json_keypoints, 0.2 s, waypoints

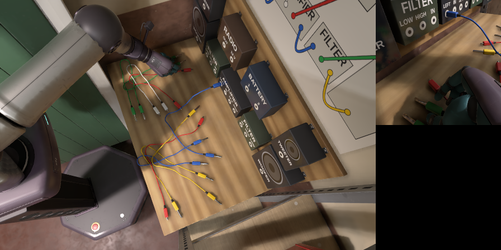R 597 281 22, 60 22 -77, 35 -94 0, 13, tips 15 27 125, 15 66 125, 6 43 75, -10 40 66, -21 39 59. Base. Camera 404 -233 892, 15 27 -95, 92 -38 4
{"arm": {"points": [524.9, 254.6, 114.4, 591.5, 296.7, 22.4, 602.9, 266.1, 22.4], "thumb": [15.2, 27.1, 124.6], "index": [15.3, 66.1, 125.5], "middle": [6.1, 43.5, 74.5], "ring": [-9.9, 40.0, 65.9], "little": [-21.5, 38.9, 59.4]}, "base": [0.0, 0.0, 0.000]}

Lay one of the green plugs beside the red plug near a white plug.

{"arm": {"points": [525.7, 255.4, 104.3, 592.4, 297.6, 12.4, 603.7, 267.1, 12.4], "thumb": [15.1, 27.8, 124.9], "index": [14.8, 65.8, 125.7], "middle": [6.0, 43.4, 74.6], "ring": [-10.0, 40.1, 66.6], "little": [-21.5, 39.4, 58.9]}}
